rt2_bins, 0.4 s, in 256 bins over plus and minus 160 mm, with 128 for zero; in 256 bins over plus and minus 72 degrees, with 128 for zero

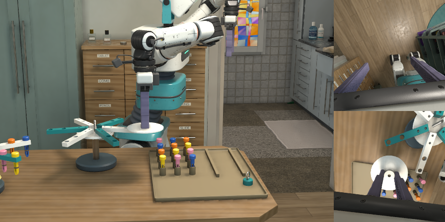R 124 -651 179, 0 -1 -100, -27 96 -1, 31. L 320 190 292, 0 0 -100, 0 -100 0, 128. Base. Camera 495 -2139 620, -19 95 -25, 98 20 0

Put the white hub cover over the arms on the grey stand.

0 51 155 147 128 128 126 255 128 128 128 128 128 128 0 128 128 128
